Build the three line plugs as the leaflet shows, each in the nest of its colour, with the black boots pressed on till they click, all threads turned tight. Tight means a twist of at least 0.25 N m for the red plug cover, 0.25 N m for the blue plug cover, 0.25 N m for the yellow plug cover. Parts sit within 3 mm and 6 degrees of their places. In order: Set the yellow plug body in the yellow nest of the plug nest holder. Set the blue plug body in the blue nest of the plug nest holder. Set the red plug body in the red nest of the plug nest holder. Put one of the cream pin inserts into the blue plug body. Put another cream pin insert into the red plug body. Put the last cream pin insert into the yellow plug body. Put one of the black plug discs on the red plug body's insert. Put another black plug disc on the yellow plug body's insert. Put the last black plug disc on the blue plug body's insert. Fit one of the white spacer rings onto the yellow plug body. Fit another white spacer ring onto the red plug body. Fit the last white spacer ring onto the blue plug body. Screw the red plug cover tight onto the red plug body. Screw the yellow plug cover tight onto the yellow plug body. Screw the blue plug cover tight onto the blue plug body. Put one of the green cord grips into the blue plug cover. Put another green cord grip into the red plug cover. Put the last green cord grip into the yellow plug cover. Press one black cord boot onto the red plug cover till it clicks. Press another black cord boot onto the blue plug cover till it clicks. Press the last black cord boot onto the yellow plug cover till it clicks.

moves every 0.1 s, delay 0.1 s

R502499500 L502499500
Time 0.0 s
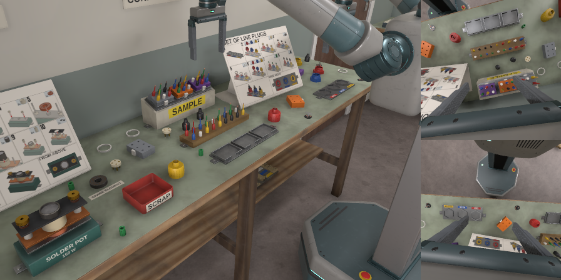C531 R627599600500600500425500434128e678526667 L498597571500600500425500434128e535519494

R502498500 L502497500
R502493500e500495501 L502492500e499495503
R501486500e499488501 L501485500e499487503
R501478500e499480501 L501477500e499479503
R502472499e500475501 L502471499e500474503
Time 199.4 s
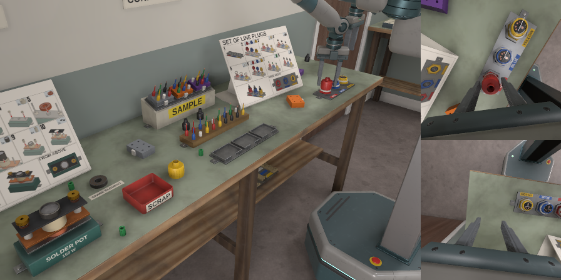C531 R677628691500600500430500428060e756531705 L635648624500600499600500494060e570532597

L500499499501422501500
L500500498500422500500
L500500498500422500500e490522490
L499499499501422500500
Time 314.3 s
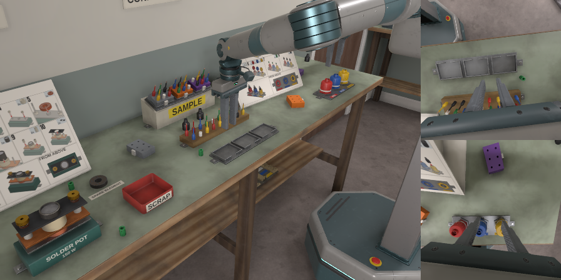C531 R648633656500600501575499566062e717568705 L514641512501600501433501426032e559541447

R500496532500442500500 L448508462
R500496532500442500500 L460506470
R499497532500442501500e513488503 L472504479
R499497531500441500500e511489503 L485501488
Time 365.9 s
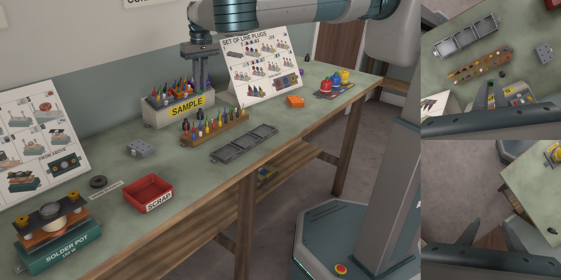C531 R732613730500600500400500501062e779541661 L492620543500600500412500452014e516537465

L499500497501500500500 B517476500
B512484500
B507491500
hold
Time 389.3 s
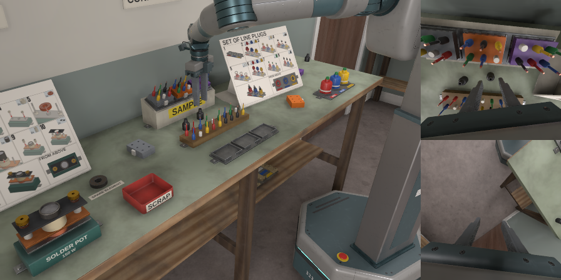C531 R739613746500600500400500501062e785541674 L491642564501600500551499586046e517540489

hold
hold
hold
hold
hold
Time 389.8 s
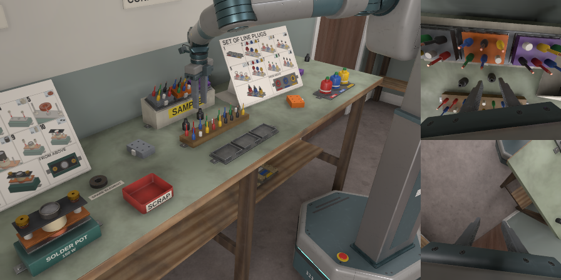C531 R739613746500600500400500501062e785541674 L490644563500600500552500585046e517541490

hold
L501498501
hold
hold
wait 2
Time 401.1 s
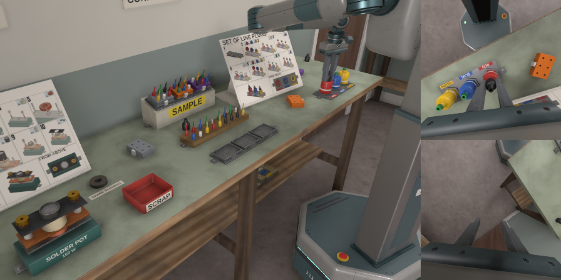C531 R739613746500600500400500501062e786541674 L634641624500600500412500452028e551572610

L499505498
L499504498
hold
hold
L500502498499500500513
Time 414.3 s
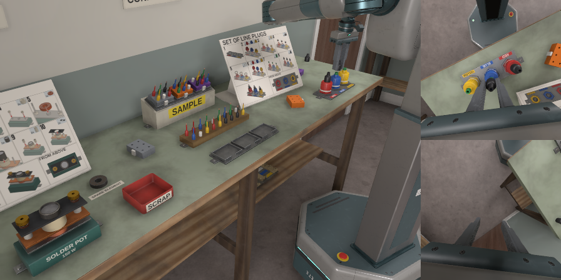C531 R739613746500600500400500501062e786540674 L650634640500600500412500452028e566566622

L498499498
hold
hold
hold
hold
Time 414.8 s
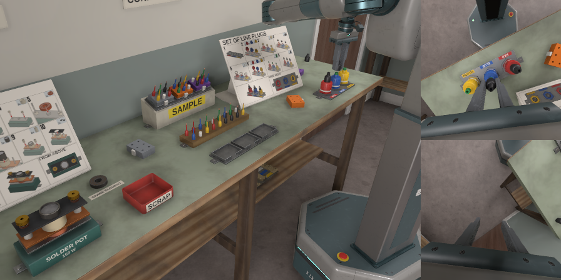C531 R739613746500600500400500501062e786540674 L649634639500600500412500452028e566566622

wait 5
L499503498
L499507498
L499512498
L500513498
L500514499
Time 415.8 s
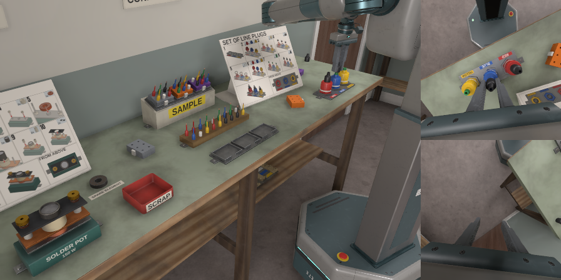C531 R739613746500600500400500501062e786540674 L649636639500600500412500452028e566568622

L500514499
L499513499
L499511498
L499507498
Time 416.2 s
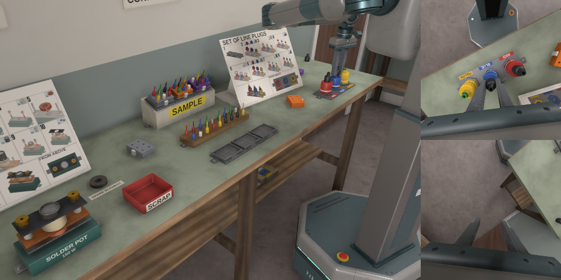C531 R739613746500600500400500501062e786540674 L649641639500600500412500452028e566571621

hold
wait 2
L500506499
L500509499
L500513499
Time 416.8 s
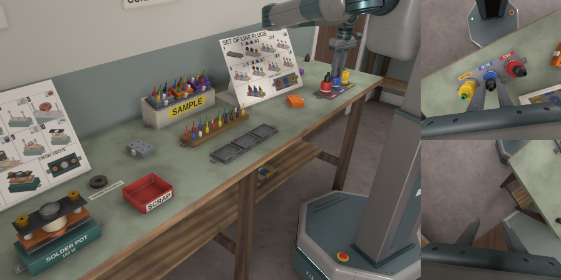C531 R739613746500600500400500501062e786540674 L649642639500600500412500452028e566572620

L499515499
L499515499
hold
L499509499e501502500
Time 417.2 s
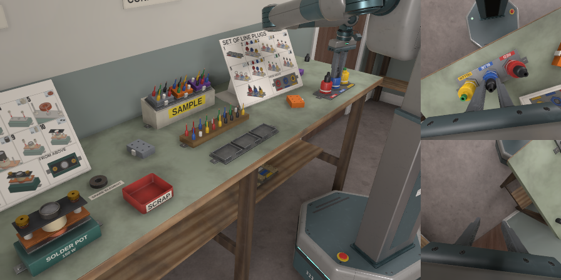C531 R739613746500600500400500501062e785540674 L649643639500600500412500453028e566572620

L499505498
L499501498
L499496498
L499494499
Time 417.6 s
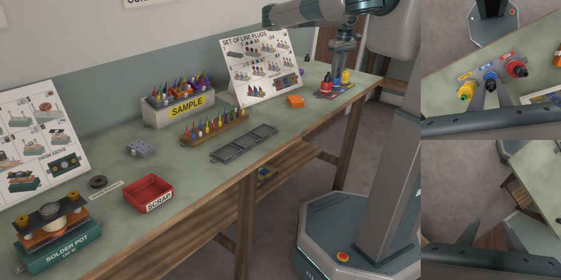C531 R739613746500600500400500501062e785541674 L649643639500600500412500453028e566572621

L499493499
hold
L500496498
hold
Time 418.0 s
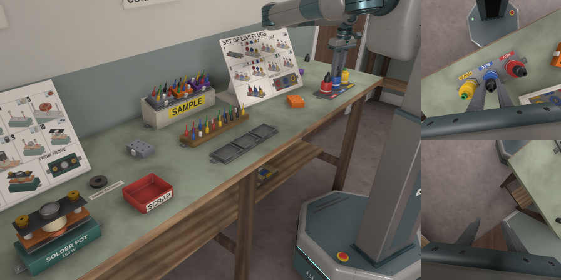C531 R739613746500600500400500501062e786540674 L649641639500600500412500452028e566571621

hold
hold
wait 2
L499501499
L499504499
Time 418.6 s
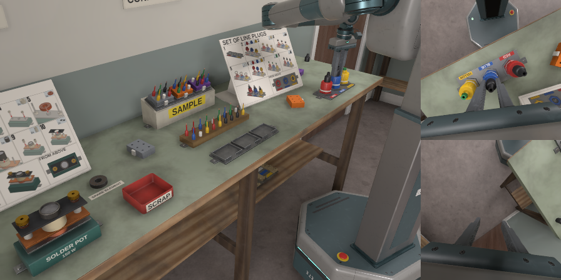C531 R739613746500600500400500501062e786540674 L649641639500600500412500452028e566571621

L499506499
L499506498
L499504498
hold
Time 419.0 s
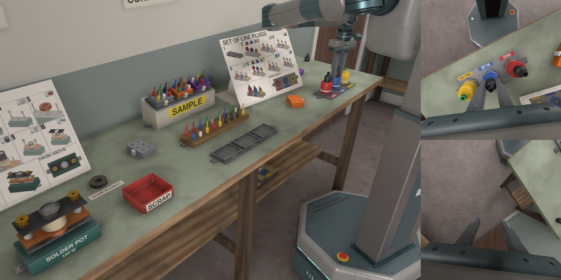C531 R739613746500600500400500501062e786540674 L649643639500600500412500452028e566572620

hold
hold
R494500499500500500484 L499503499500500500513
R487503499500501500500 L499502499
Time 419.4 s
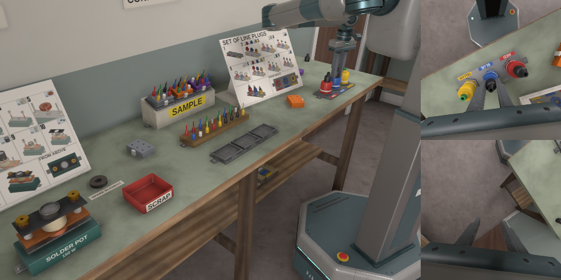C531 R739613746500600500400500501061e786540674 L649643639500600500412500452028e566572620

R473507499 L499497499
R461511499500502500500 L499489499
R448515499500503500500 L499477499
R441517498500503500500 L499465499
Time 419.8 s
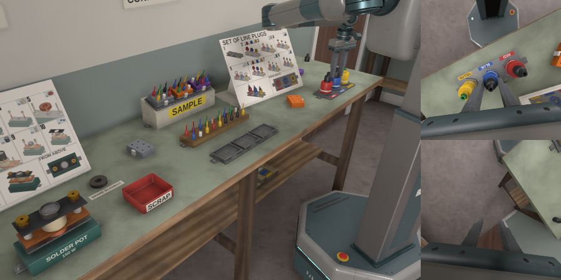C531 R730616746500600500400500502046e782541677 L649641639500600500412500452041e566572620

R436519498500503500500 L496460498
R435519498500503500500 L488460500
R434520499501503500500 L470467501
R433520499501504500500 L451474503e459476480
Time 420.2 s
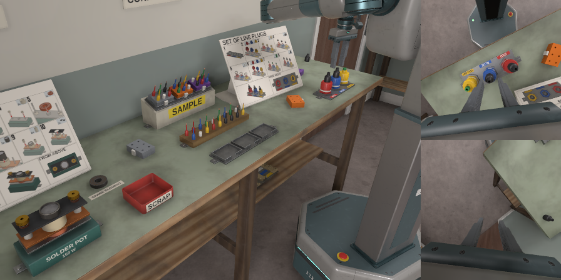C531 R710622746500600500400500506046e770545684 L647629639500600500412500452041e564565622

R433520499 L438479504
R433519498500503500500 L432481504
R434520498500503501500 L431482504
R434520499500504501500 L431482505
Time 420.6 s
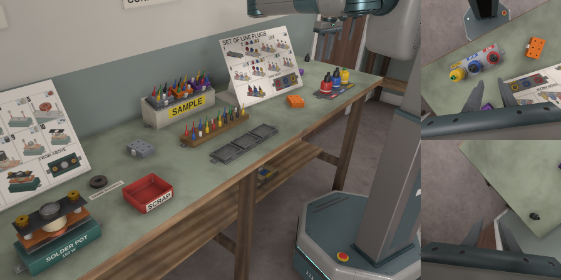C531 R688629747501600500400501510046e754549690 L628623641500600500412500452041e550558614

R435520499501504501500 L431482505
R434519499501504500500 L432482505
R434520499501503500500 L435483504
R434519499501503500500 L441485503
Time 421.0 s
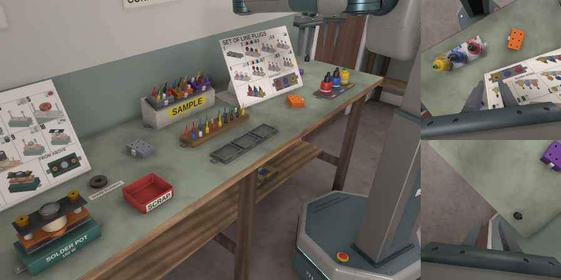C531 R667636747500600500401500514046e736554694 L606617644500600500412500453041e535552600

R439518499501503500500 L453488502
R445516498 L467491501
R458513498500502500500 L482494501
R471509499 L492497500
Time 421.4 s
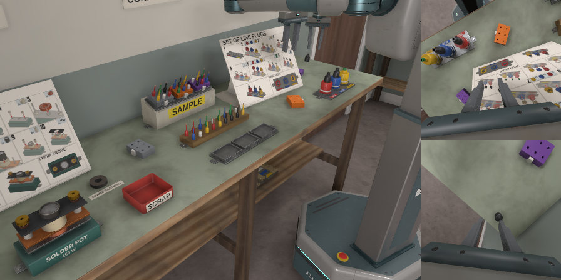C531 R648642747501600500401501517046e715558694 L591614645501600500412501452041e526549590

R484504499501501501500
L500499499
hold
hold
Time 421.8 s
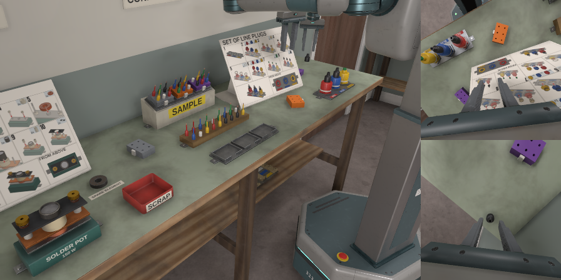C531 R642644747500600500402500518046e706559692 L589613645500600500412500452041e525548589

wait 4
L502499499
R500498498
hold
hold
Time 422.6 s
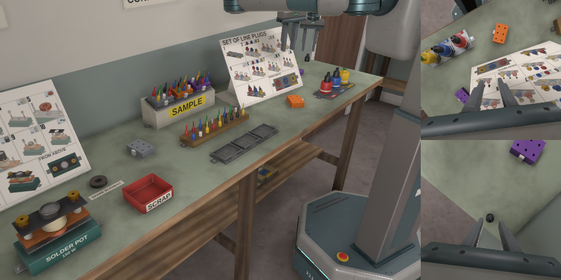C531 R642644747500600500402500518046e706559692 L590613645500600500412500452041e526548589

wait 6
R502503500
R503509500
R504519500
R503527500
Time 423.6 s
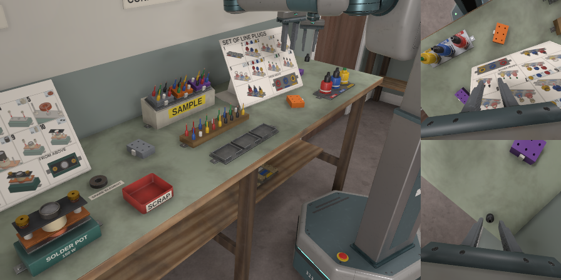C531 R642645747500600500402500518046e706560692 L590613645500600500412500452041e526548589

R502531500
R501530499500500500500
R501523499
R501515499
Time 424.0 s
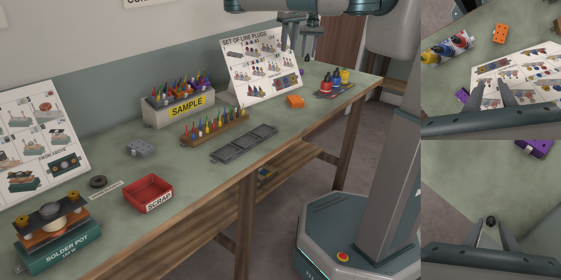C531 R643654748500600500402500518046e703565691 L590613645500600500412500452041e526548589

R500508498
hold
hold
hold
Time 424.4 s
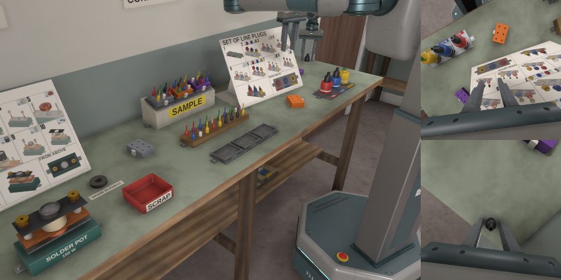C531 R643659748500600500402500518046e701567690 L590613645500600500412500452041e526548589

R501499498500500500474
hold
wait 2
R501498499
hold
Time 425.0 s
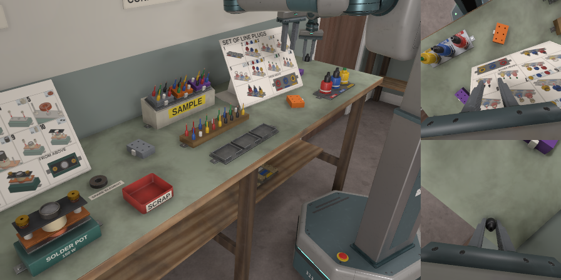C531 R643659747500600500402500518028e701567690 L590613645500600500412500452041e526548589

hold
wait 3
R501492498
R501485497
R502473492500499500500
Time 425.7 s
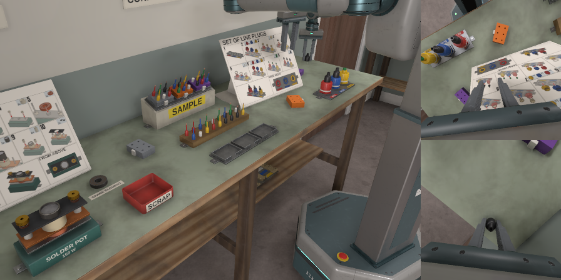C531 R643658748500600500402500518028e702567690 L590613645500600500412500452041e526548589

R504465484500497500500
R508467468500493500500
R512474452499490500500
R515481439499487500500
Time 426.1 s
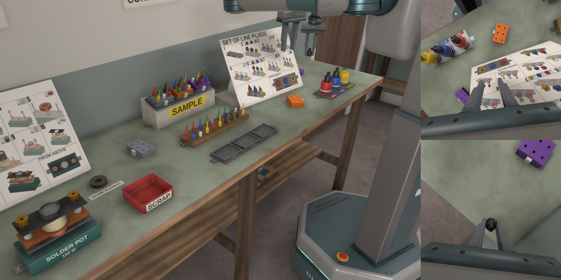C531 R644648742500600501401500514028e710562692 L590613645500600500412500452041e526548589

R516484432499486500500
R517485428499485500500e541491501
R517485427499485500500
R517485426498484500500
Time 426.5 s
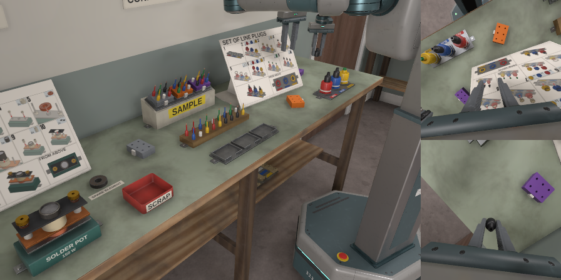C531 R648643721500600501400500498028e727559694 L590613645500600500412500452041e526548589

R517485426498484499500
R517485427498484499500
R517485427499485499500
R517485427499485500500
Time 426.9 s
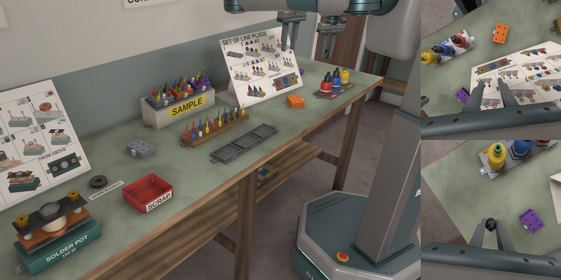C531 R654638698500600501402500481028e737556693 L590613645500600500412500452041e526548589

R517485427499485500500
R517485427499484499500e504498500
R517486427499484499500e498497501
R515488432499485499500
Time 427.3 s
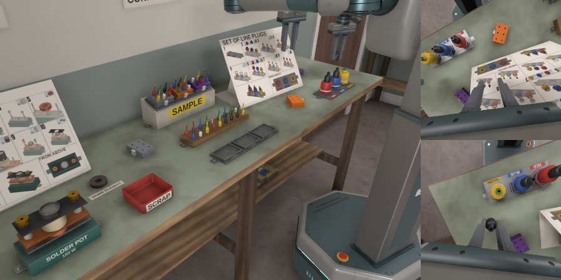C531 R659633675499600501406500465028e741555692 L590613645500600500412500452041e526548589

R514492439499486499500
R510499455499490500500
R506506472
R503508486
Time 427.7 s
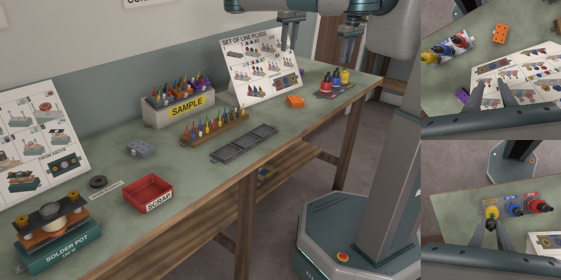C531 R663631658500600501412500453028e739556693 L590613645500600500412500452041e526548589

hold
hold
hold
hold
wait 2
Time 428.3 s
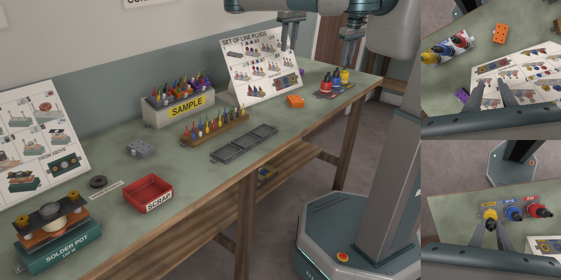C531 R663633655500600500413500451028e739558692 L590613645500600500412500452041e526548589

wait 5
R500500499
hold
R500501499
R500504500
R501508500
R501511500
R501513499
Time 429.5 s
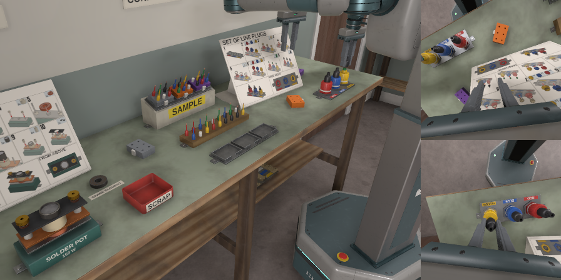C531 R663634655500600500413500451028e739559692 L590613645500600500412500452041e526548589

R501514499
R500514499
R500513499
R500511499
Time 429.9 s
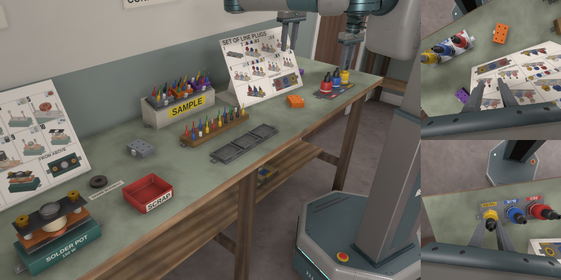C531 R663639655500600500413500451028e739561691 L590613645500600500412500452041e526548589

hold
hold
hold
R500504499
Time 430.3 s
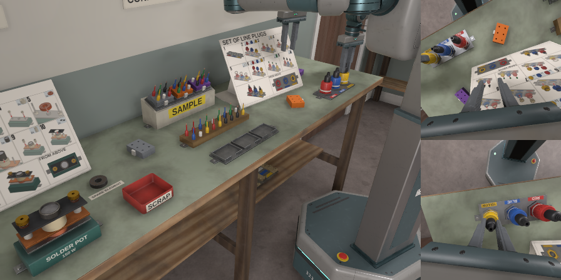C531 R663642655500600500413500451028e739563691 L590613645500600500412500452041e526548589

R500508499
R500512499
R501515499 L500500500
hold
hold
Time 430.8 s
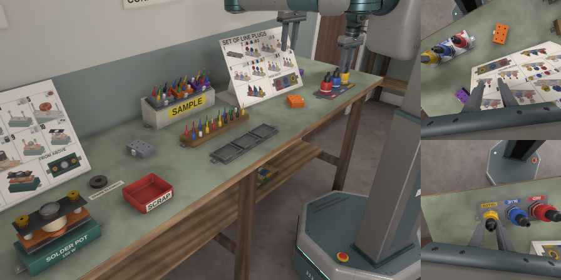C531 R663643655500600500413500451029e739564691 L590613645500600500412500452041e526548589

R500509499
R500505499
R500501499
R500496499
R500494499
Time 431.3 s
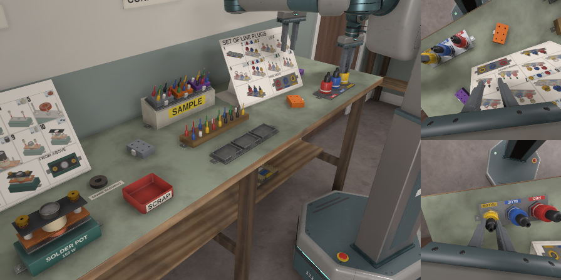C531 R663643655500600500413500451028e739564691 L590613645500600500412500452041e526548589

R500493499
hold
hold
hold
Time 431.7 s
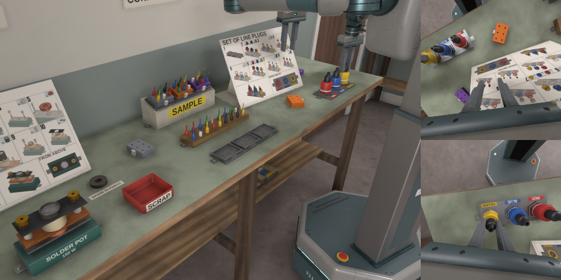C531 R663642655500600500413500451028e739563691 L590613645500600500412500452041e526548589

R500498499
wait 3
R500501499
R500504499
R500506499
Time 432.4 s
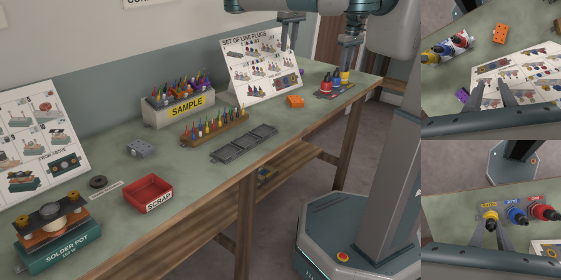C531 R663641655500600500413500451028e739563691 L590613645500600500412500452041e526548589

R500506499
R500503499
hold
R500501499
hold
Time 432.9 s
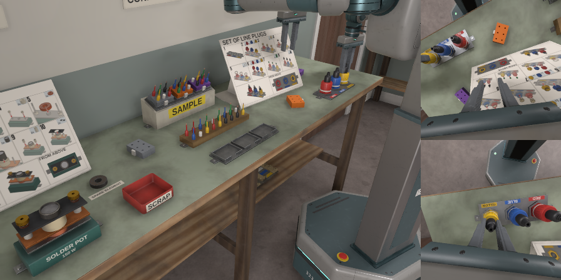C531 R663643655500600500413500451028e739564691 L590613645500600500412500452041e526548589

hold
R500501499500500500513
hold
hold
hold
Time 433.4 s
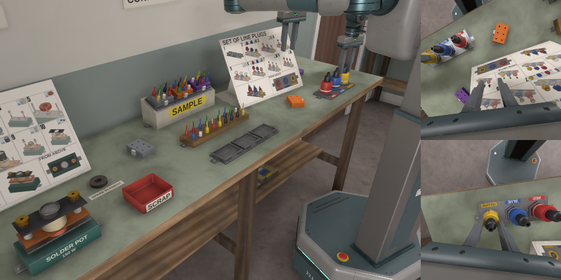C531 R663643655500600500413500451041e739564691 L590613645500600500412500452041e526548589

R500498499
R501493499
R500483499e499486504
R501472499e498479505
R501464500e499476505
R503461501
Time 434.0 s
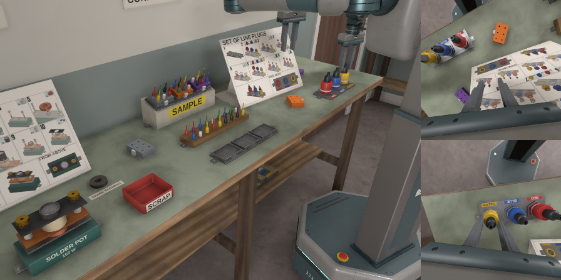C531 R663639655500600500413500451041e739561692 L590613645500600500412500452041e526548589

R511466509
R525477524500501499500
R538488536500501499540
R545494544500502500540
